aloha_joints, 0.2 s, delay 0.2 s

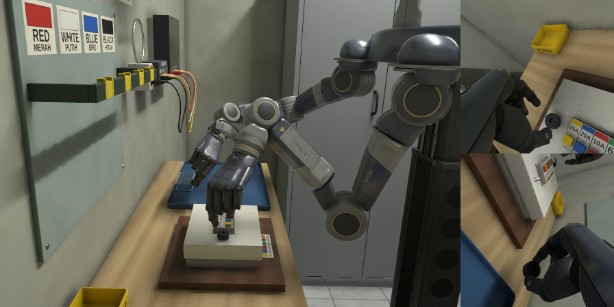R joints 52 64 -89 88 92 -46 -81, 552 -114 98, 53 10 -84, -9 99 7, 9, tips 15 30 124, 15 64 125, 7 45 64, -10 42 56, -22 41 51. L joints -21 27 9 108 -40 -111 43, 470 218 133, 0 0 -100, -59 -81 0, 22, tips 15 -21 124, 15 -72 125, 6 -44 74, -10 -40 66, -21 -39 60. Torso joints 595. Base. Camera 468 980 483, -1 -96 -26, -100 1 2
[-0.358, 0.467, 0.150, 1.879, -0.706, -1.935, 0.755, 0.22, 0.015, -0.021, 0.124, 0.015, -0.072, 0.125, 0.006, -0.044, 0.074, -0.010, -0.040, 0.066, -0.021, -0.039, 0.060, 0.913, 1.122, -1.551, 1.539, 1.612, -0.804, -1.420, 0.10, 0.015, 0.030, 0.124, 0.015, 0.064, 0.125, 0.007, 0.045, 0.064, -0.010, 0.042, 0.056, -0.022, 0.041, 0.051, 0.595, 0.000, 0.000, 0.000]

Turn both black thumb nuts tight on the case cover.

[-0.358, 0.467, 0.150, 1.879, -0.706, -1.935, 0.755, 0.23, 0.015, -0.021, 0.124, 0.014, -0.072, 0.125, 0.006, -0.044, 0.074, -0.010, -0.040, 0.066, -0.021, -0.039, 0.060, 0.625, 1.272, -1.507, 1.457, 1.766, -1.086, -1.620, 0.00, 0.016, 0.047, 0.120, 0.017, 0.048, 0.120, 0.007, 0.045, 0.063, -0.010, 0.044, 0.055, -0.022, 0.042, 0.051, 0.595, 0.000, 0.000, 0.000]
